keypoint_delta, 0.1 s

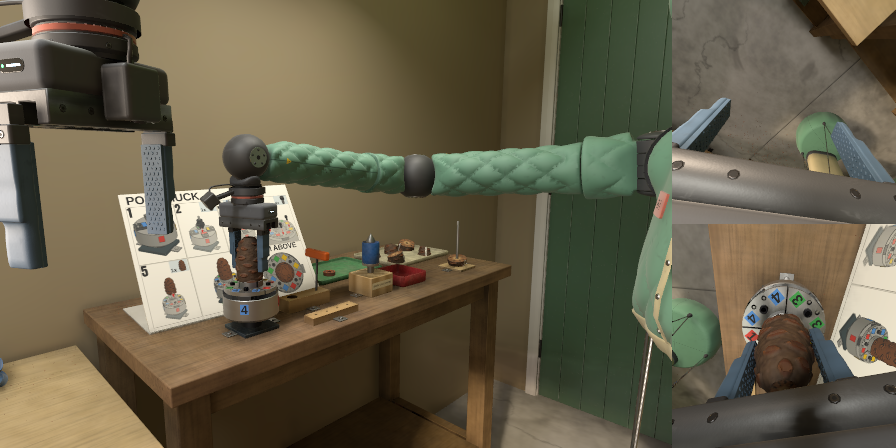R -173 216 877, -1 100 0, -87 0 49, 55. L -169 55 326, 0 100 0, 30 0 95, 110. Base. Camera 350, 0 16 99, 100 1 0

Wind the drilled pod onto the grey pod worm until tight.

R500500499519499490483499512 L500500500 B500500500
